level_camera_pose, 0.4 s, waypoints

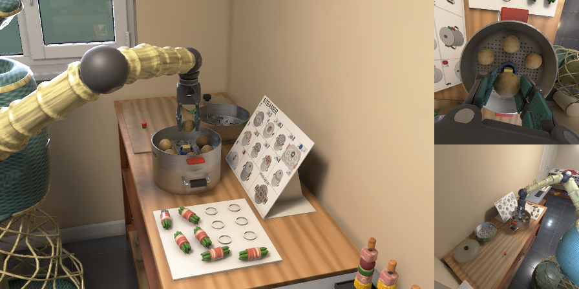R -81 707 1542, 0 100 0, -100 0 -8, 45. Base. Camera 927, 1 45 89, 100 -3 0
R480677636500600500400500492045 B500500500

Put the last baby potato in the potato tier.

R473688654500600501403500474043
